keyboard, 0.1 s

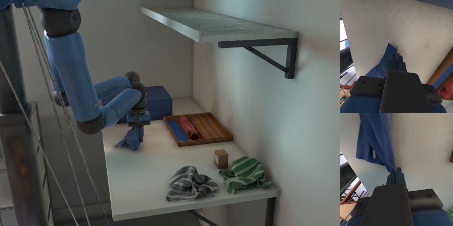R -142 656 1427, 0 100 0, 97 0 23, 6. L -184 656 1617, 0 100 0, 97 0 22, 7. Base. Camera 709, 0 35 94, 100 1 0

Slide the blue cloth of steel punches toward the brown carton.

R> d3 f4 x3 L> d3 f4 x2
